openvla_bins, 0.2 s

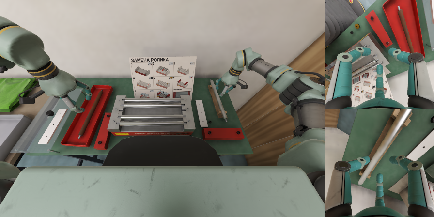R 397 -117 728, 0 55 84, -100 4 -2, 53, tips 0 -35 147, 30 17 146, -30 17 147. L -338 -23 446, 0 53 85, -100 -6 3, 49, tips 0 32 147, 28 -16 146, -28 -16 146. Base. Head 0 57. Camera 659, 0 -54 -84

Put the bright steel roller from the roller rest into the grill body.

128 131 132 128 128 128 96 128 128 128 128 128 128 128 128 128 128 128 128 128 128 128 88 128 128 128 128 128 128 128 128 128 128 128 128 128 128
